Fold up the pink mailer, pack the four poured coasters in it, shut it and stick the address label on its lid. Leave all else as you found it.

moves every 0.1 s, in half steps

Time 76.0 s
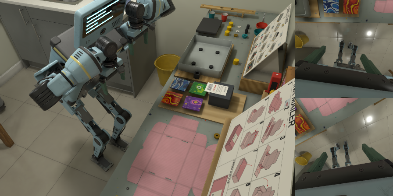C545 R450704483499600500441499419110e391672440 L478698549501600500442501419110e514670611

hold
R500496500e508506497 L500496500e504506492
R500486500e519516492 L498486501e514516478
R500472500e526516492 L498472501e517514466
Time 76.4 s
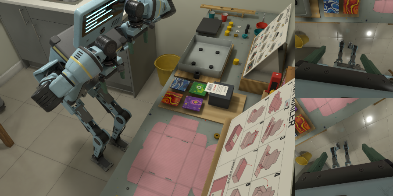C545 R450702483499600500441499419110e393674439 L478696549501600500442501419110e515672609

R498460501e528506495 L500460500e511502468
R498450501e527496500 L500450500499500498500e502480479
R500450500499500498500e520484503 L498452501e495464493
R500454500e508472504 L498454501e494458502
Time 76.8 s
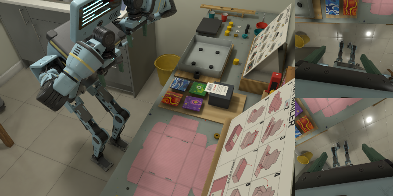C545 R450691483500600499441500419110e398673439 L478685549501600500442500419110e516668604

R498458501e501462504 L500456500e494458502
R500458500e496458505 L500458500e493456505
R500458500e496456505 L500458500e493456505
R500456500e495454506 L500456500e493456505
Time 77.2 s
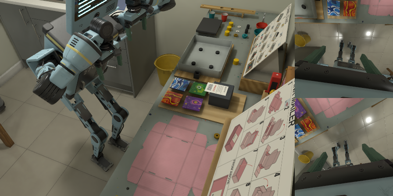C545 R450682483500600499441499419110e398664440 L478675549501600500442501419110e515659605

R500456500e495456506 L500456500e493456505
R500458500e495458506 L500458500e493458505
R500460500e495458506 L500460500e493458505
R500460500e495458506 L500460500e493458505
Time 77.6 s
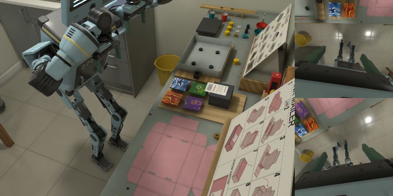C545 R450672483500600499441499419110e397655441 L478666549501600500442501419110e513649606

R500460500e495458506 L500462500e492458506
R502472499e493464505 L502472499e493464507
R503486498501500502500e494476502 L503484498e497476507
R503498498 L503498498501500502500
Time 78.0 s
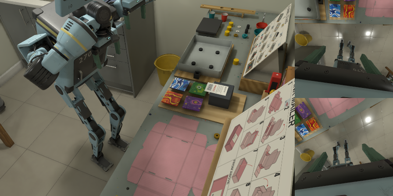C545 R450667483500600500441499419110e395647442 L478661549501600500442501419110e512642608

R502504499
hold
hold
hold
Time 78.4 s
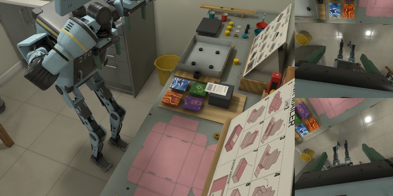C545 R450668483499600500441499419110e395648442 L478661549501600500442501419110e512642607

hold
B501498501
B503494502
B505489504
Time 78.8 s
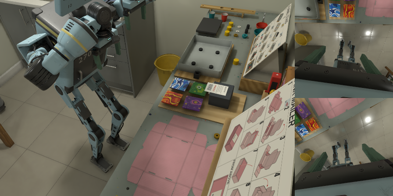C545 R451668482499600499442499419110e396647441 L478661548501600500442500418110e512642607

B506485505
B508482506
B510479507
B511476509
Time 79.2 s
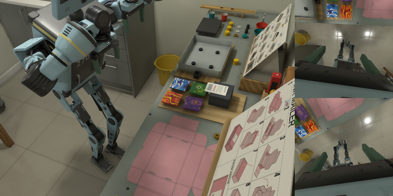C545 R450668474499600499443499418110e396647433 L477661541501600500444501417110e510642601

B512473510
B513470511
B515468511
B516466512
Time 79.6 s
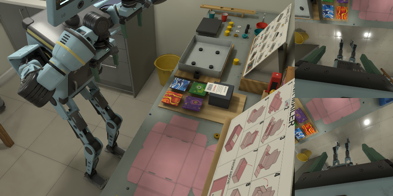C545 R451668462500600500446499416110e398647420 L475661529501600500447501415110e506642591

B517465513
B517463513
B517462513
B517462514
